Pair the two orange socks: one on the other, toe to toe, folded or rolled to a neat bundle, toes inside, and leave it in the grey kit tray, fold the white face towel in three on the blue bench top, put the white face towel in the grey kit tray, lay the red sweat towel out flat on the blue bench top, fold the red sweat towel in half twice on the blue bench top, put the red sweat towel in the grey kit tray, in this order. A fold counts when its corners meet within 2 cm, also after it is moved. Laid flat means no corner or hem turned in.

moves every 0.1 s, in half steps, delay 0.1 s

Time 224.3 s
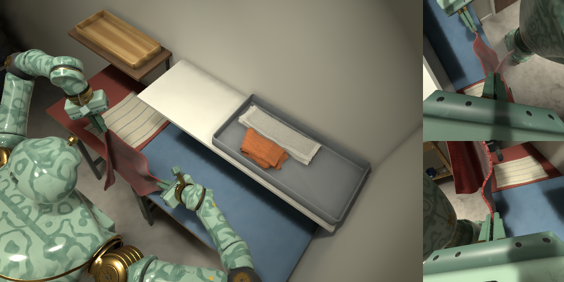C557 R473743359445572543561500579005e529689271 L426707388531592478405529487003e355687433

R542442444463500452500e481452492 L489574509496544465500
R538438450463500454500e483450508 L495578510496542463500
R531438459466500458500e486450521 L499574508500536466500
R521450470473498467500e489460527 L502558504501526474500
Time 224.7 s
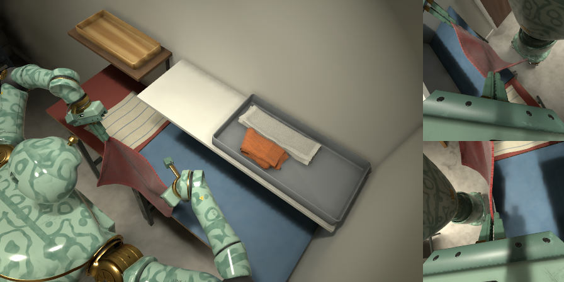C557 R481731349473594522561499579005e526679270 L425724390545582466416552513003e340706434

R512466479482498478500e493474523 L504536502500518482500
R507482489489500489500 L504518500
hold
hold
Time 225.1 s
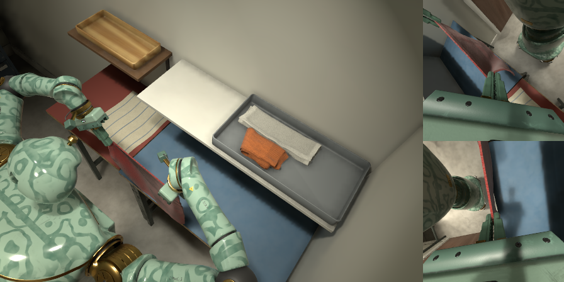C557 R482728347480597516561500579005e525676273 L426728390548580463420557518003e336711433

hold
hold
hold
hold
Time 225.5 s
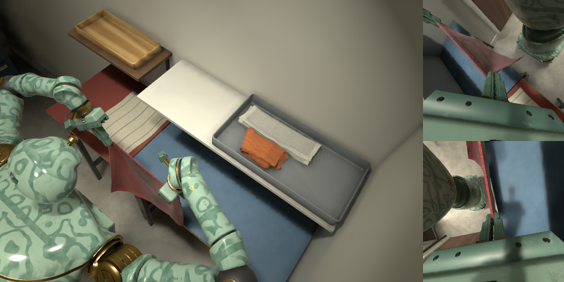C557 R482728347479597516561500579005e525676273 L426728390548580463420557518003e336711433

hold
hold
hold
hold
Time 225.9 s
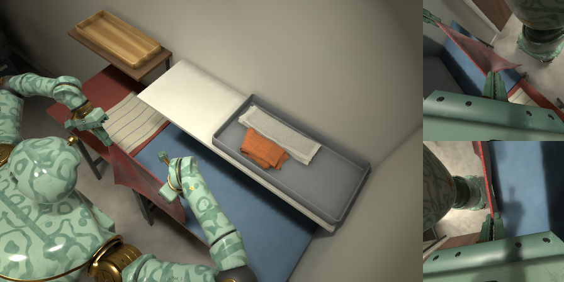C557 R482728347479597516561500579005e525676273 L426728390548580463419557518003e336711433

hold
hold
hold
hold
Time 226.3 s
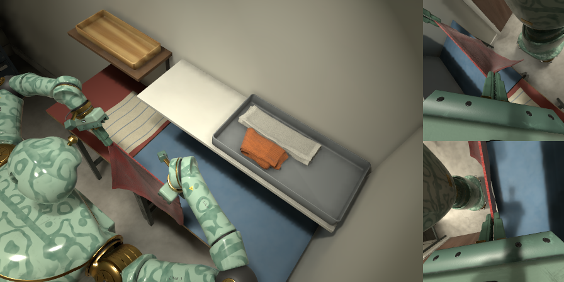C557 R482728347479597516561500579005e525676273 L426728390548580463419557518003e336711433

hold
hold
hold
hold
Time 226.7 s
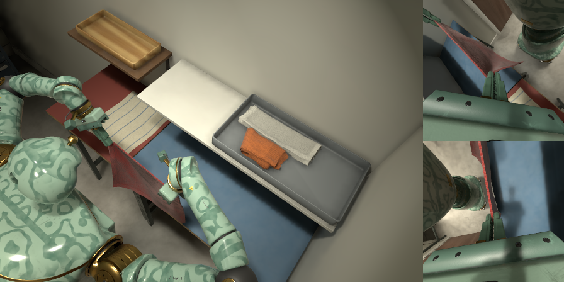C557 R482728347479597516561500579005e525676273 L426728390548580463419557518003e336711433

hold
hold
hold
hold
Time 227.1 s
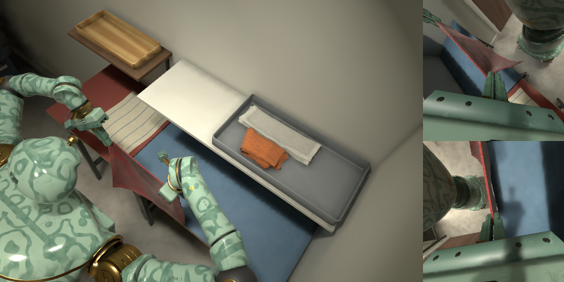C557 R482728347479597516561500579005e525676273 L426728390548580463419557518003e336711433

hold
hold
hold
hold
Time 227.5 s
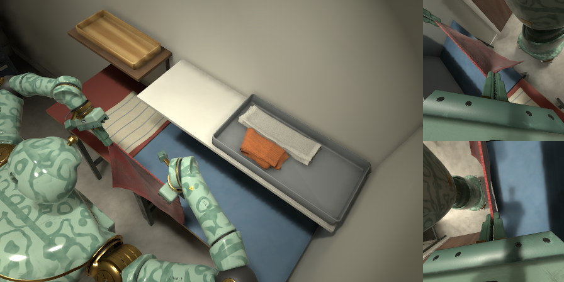C557 R482728347479597516561500579005e525676273 L426728390548580463419557518003e336711433

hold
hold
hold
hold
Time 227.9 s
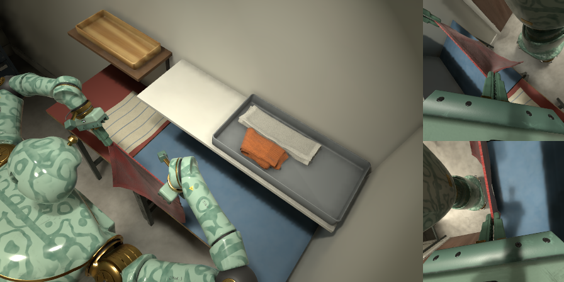C557 R482728347479597516561500579005e525676273 L426728390548580463419557518003e336711433

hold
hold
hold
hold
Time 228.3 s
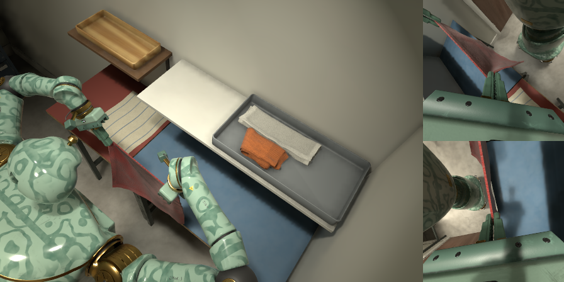C557 R482728347479597516561500579005e525676273 L426728390548580463419557518003e336711433

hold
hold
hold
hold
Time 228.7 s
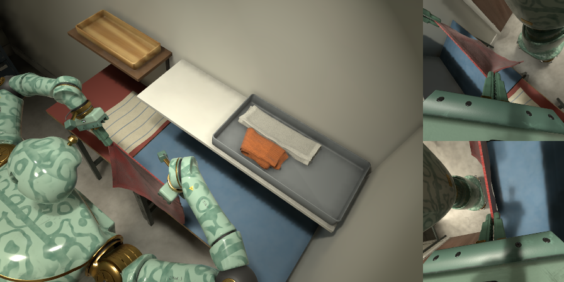C557 R482728347479597516561500579005e525676273 L426728390548580463419557518003e336711433

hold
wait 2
Re512522505
R500500500500498500500e519538514
Re519540514
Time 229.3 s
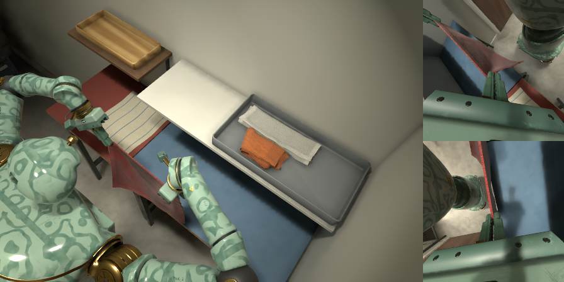C557 R482728347479597516561500579005e527680275 L426728390548580463419557518003e336711433

Re519542512
R498498498e517542514
Re514540518
Re512538519
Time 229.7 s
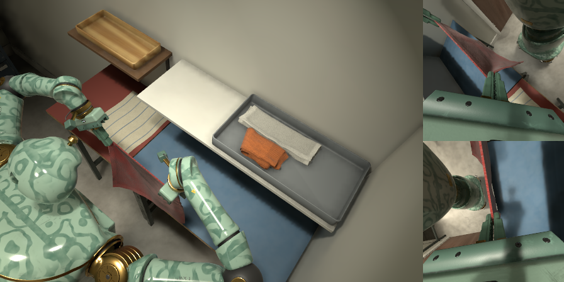C557 R482728347480597516561500579005e530689278 L426728390548580463419557518003e336711433

Re512538517
Re508530515
hold
hold
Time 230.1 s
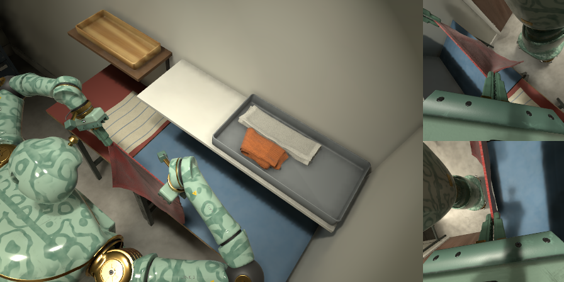C557 R482728347480597516561500579005e532695281 L426728390548580463419556518003e337712433

hold
hold
hold
R500500500
R502506502502500500500 L500508502504500500500
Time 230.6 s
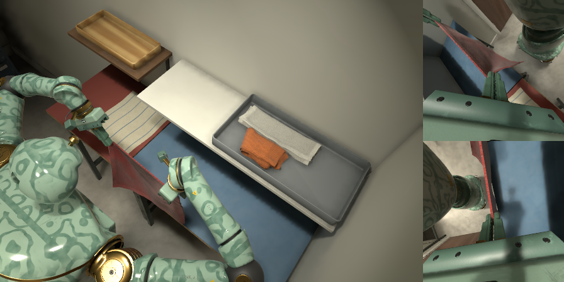C557 R482728347480597516561500579005e532694281 L426728390548580463419557518003e337711433

R505514507504500502500 L505518509506500505500
R512528515504500504500 L512532515509500507500
R520540524506500505500 L518544524513500509500
R528550535511500507500 L526554535513500507500
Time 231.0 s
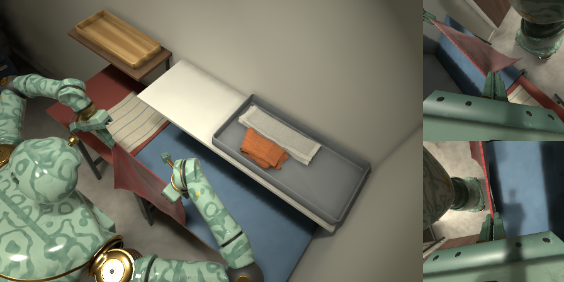C557 R485734350477596519561499579005e533698280 L428734394544584468417551521003e340712434

R535556546515500510500 L535560546510500503500
R543560553519500508500 L543562553510500499500
R544560557523498507500 L544560557513500493500
R541556553530498499500 L541554553520500484500
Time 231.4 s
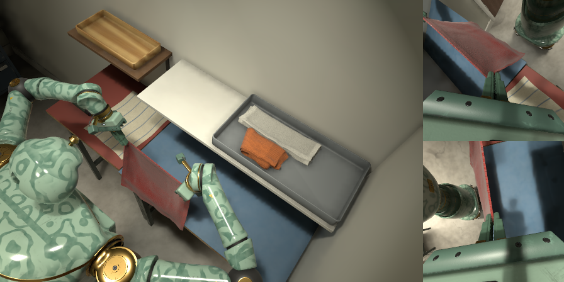C557 R493746362470590531560493580004e533707278 L437748405544586475417550526003e344717435

R537550546535498492500 L535550548526500479500
R534546542540498488500 L531546544531500475500
R534546542541498488500 L534544542531500475500
R537548544535496492500 L537546546524498480500
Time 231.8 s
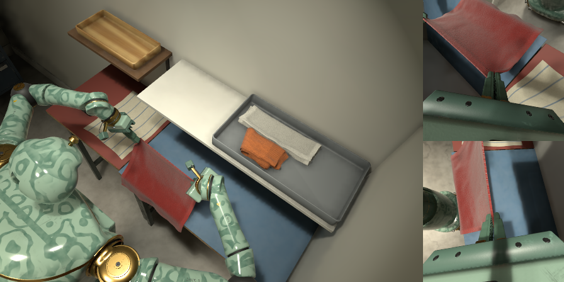C557 R501757372475581554557467575004e532714272 L444758415557582492426556537003e343723434

R539550548525496497500 L539550550516498486500
R542556557513498505500 L542556557507500495500
R546560559503498512500 L546560559496500504500
R546556557492496517500e501524568 L546556557485500510500
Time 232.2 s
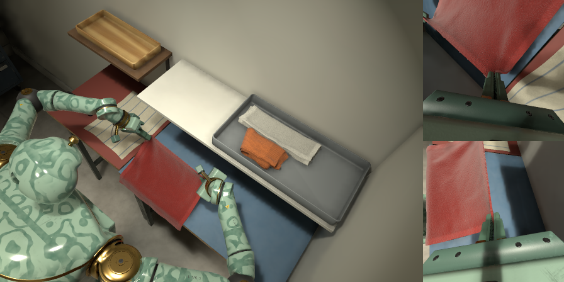C557 R510770383471574561556462573004e533722279 L454771427560580496427556539003e348729434

R541550553484498522500 L541550553478498516500
R535542546473500527500 L533542548471498523500
R530538539465500528500 L530536541465500528500
R528530537463500528500 L530530537463500530500
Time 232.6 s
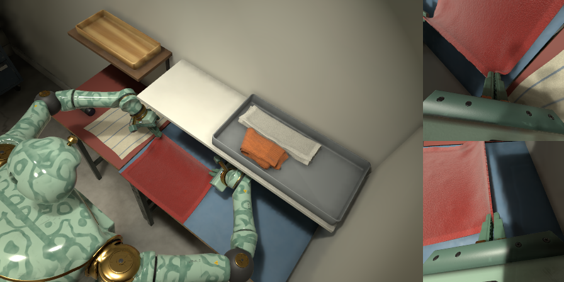C557 R518780394455577545560488579004e531725299 L461781438546586478418551528003e366730433

R524528535465500526500 L527526533467500527500
R521524528474502519500 L523524529476498521500
R518520522483502512500 L518520524482498514500
R515516514489502507500 L512514517491498507500
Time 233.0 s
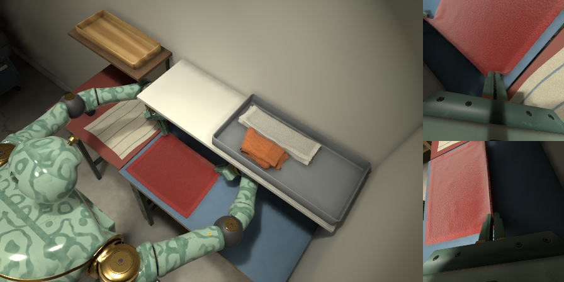C557 R523786400443577529560515579004e523727321 L466787444532585459411542518003e388728428

R509510509496500504510 L507510511498498504511
R504504504
L500500502500500502500
hold
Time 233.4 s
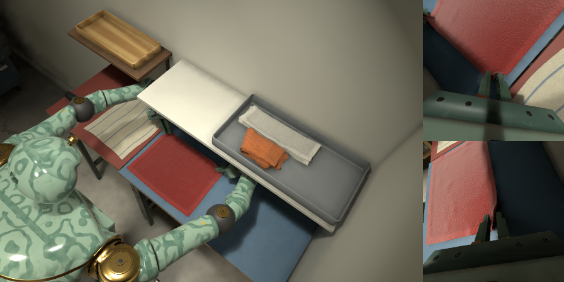C557 R524787402441576527559518579014e520728326 L467788445531585458410541517014e393728425

hold
R506498505504502496500 L503500506504500496500
R509498511509502493503 L507498513509498493504
R514496518513500489500 L514496518511496489500
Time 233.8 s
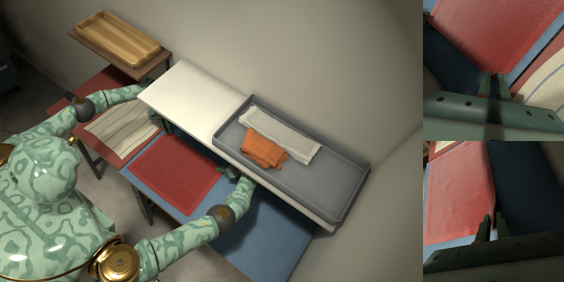C557 R525787403443577530560514578017e520728325 L468788446533586461411542518018e393728426

R518496520516500486504 L518494520511490489500
R514494516513500487500 L515494514502478496500
R506492505509500491500 L510490503489466505505
R502490496505500494500 L505488494477458510500
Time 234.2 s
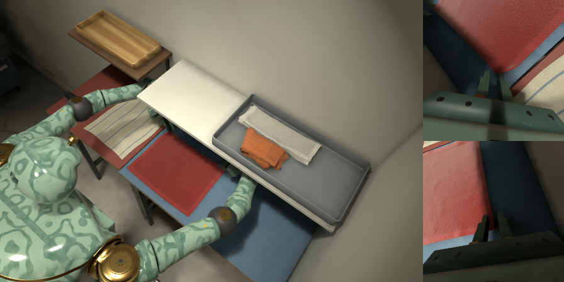C557 R528786406450578537561501579021e522727323 L471787449540585467410544504023e390729427

R499488490500500496504 L501488488470452515500
R497488488 L500488486468450517500
R495490487498500498500 L498488486468448517505
R495490487 L498488486468448517500
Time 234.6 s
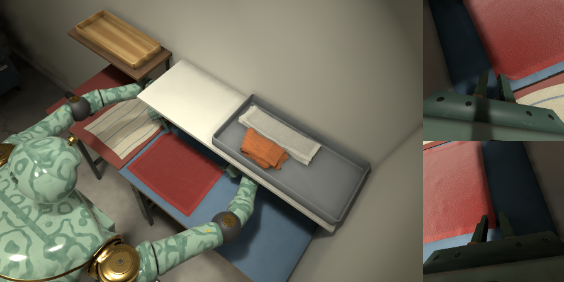C557 R527784404452579537561500579025e525726319 L472784447544582463413530461028e387730428

R495488489498500498505 L500488486466450514500
R499488490 L500486486468452515500
R497490490498500498500 L499488488470456515500
R497492492 L499492492479466510500
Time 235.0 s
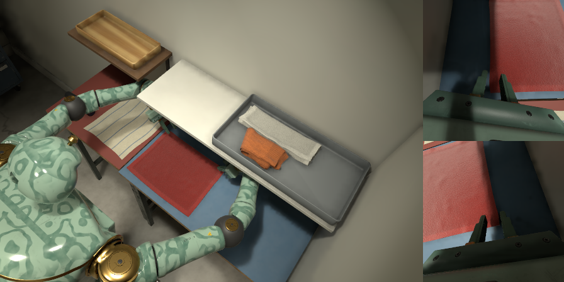C557 R527782402453580536561500579030e526724316 L472782444549578461431507428028e382731429

R499494494 L499494494487478507503
L498496496494488503500
L500498498
hold
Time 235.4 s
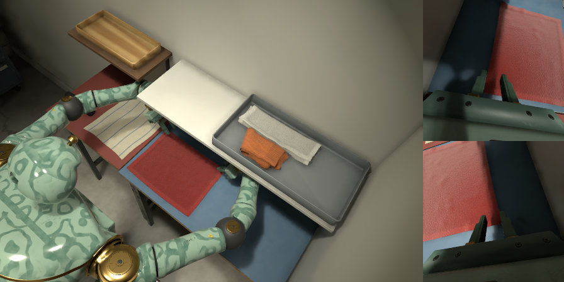C557 R527781401453581536561500579030e527724315 L472781443551577462439501420031e380732430

hold
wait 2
R496510504504500504500 L498510502
R493522509507500509500 L495524506
R491534511509498511500 L493536507498500500500
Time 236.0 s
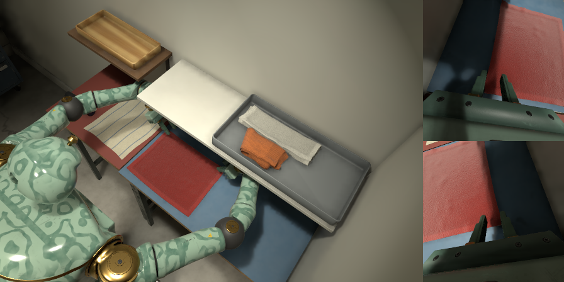C557 R526784402451578538561500579030e526726316 L471784444551577461439501421031e381733429

R491536511509498513500 L491538507
R493528507507500509500 L493528505
R498516504 L498516502
hold
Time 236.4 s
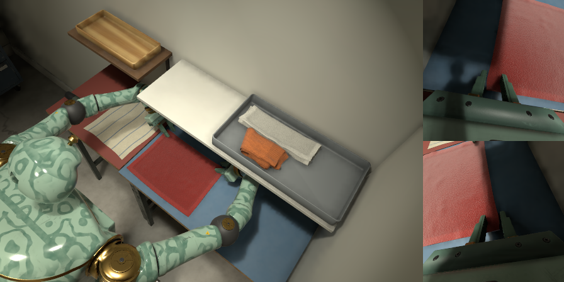C557 R525790404445573541560500580030e523731319 L470790445551576461439500421031e382736428

hold
R500504500 L500504500
L500504500500500500497
L500504500500500500509
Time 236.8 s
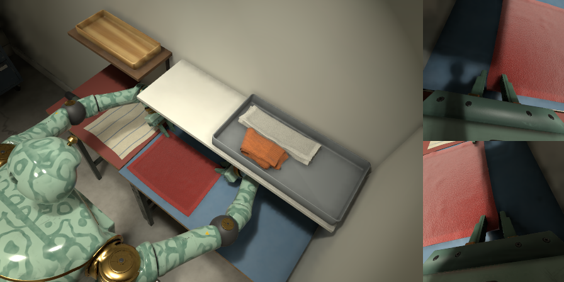C557 R525790404445573541560500580029e523731319 L470790445552576460439500421028e383736428

hold
R498504498500500500485 L500504498502500502490
R497504494 L497504494502500502490
R493504491498500498492 L493504489502500500490
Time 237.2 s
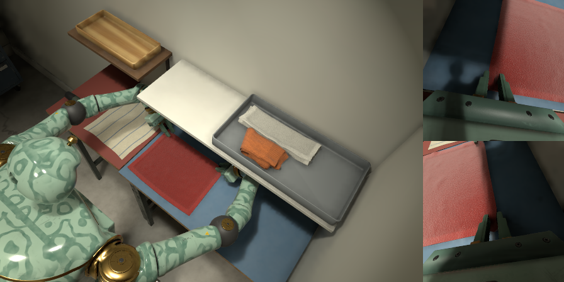C557 R524790403445572542561500580014e523732318 L470790445551576461439500421019e382736428

R491504489498500498493 L491504487500500500490
R489504487 L491506489500500500492
R493506491500500500495 L495506491
L496506496502500502495
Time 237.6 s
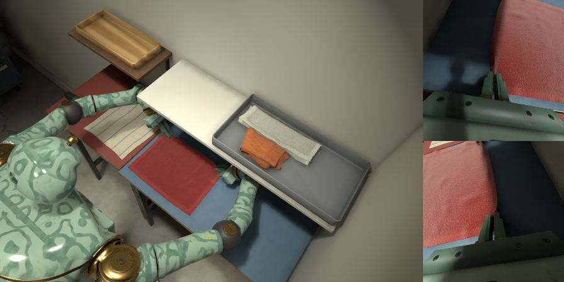C557 R523790402446573542561500580003e525732315 L469790443552576461439500420006e379737429

L498506498
hold
L498506498500500500500
hold
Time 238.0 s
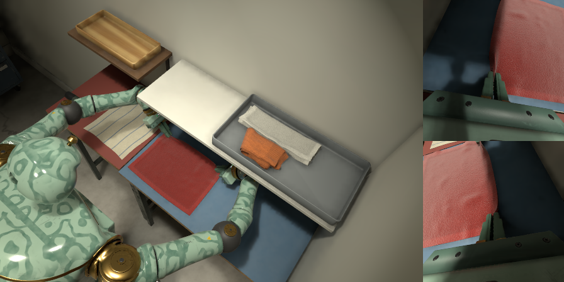C557 R523790402445573542561500580003e525732314 L469790443552576461439500420004e378737429

hold
R497496494 L494496495
R493484487498500498500 L491484489
R486470478500500496500 L484470480502500500500
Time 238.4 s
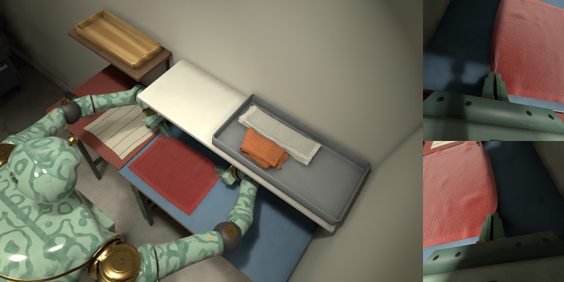C557 R522788401446573541561500579003e526731312 L468789442551576461440500420004e376736429

R477458469504498496500 L475460471504500498500
R470456459507498495500 L468456460507500495500
R465460450507500493500 L463460454509502493500
R460466443509500493500 L457466447509502493500
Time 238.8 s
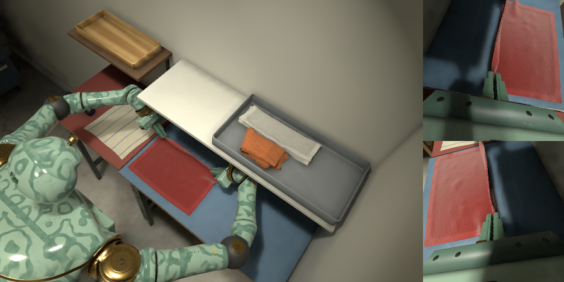C557 R516780392449574544560494579003e531727298 L462780434554577465440507421004e363734432

R456472439511498493500 L454474443509500493500
R455482437513498493500 L452482439511500491500
R453490435511500493500 L450490438511502491500
R455500437511500493500 L452500442509502493500
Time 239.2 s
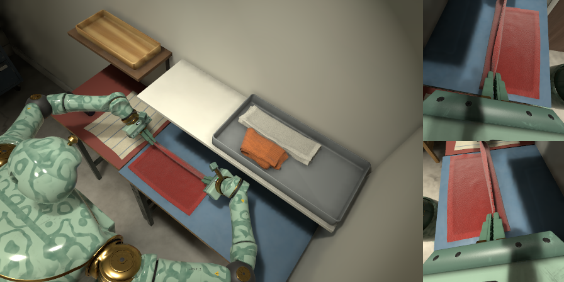C557 R506776379454573551560483579003e532724280 L452776421559576472440517422004e347734432

R460506441509500493500 L455506447509500493500
R470506457507498495500 L468506460507500495500
R481506472504498496500 L479504474504500496500
R491504487 L489504489
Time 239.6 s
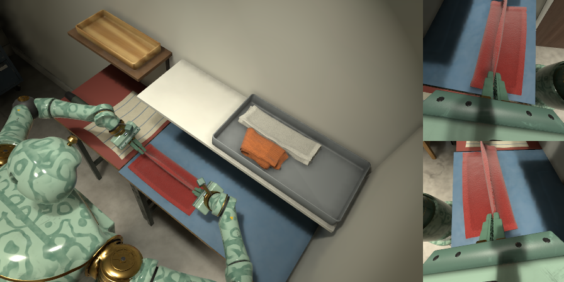C557 R499777369456571555558476578003e531723269 L445777411562575476441524423004e339735430

hold
hold
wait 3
R500500498 L498500498
R497504490502500498500 L495504493502500498500
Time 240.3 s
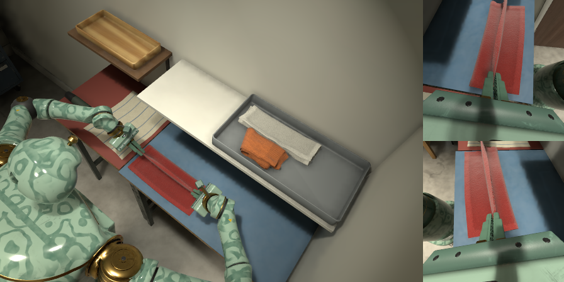C557 R499777369456571555558476578003e530723268 L445778411562575475441523423004e338735429

R490510481504500496500 L490512485504500496500
R481520468506502497500 L481520474509500495500
R474528459509502495500 L473526467509500493500
R472530457509500493500 L471528467509500493500
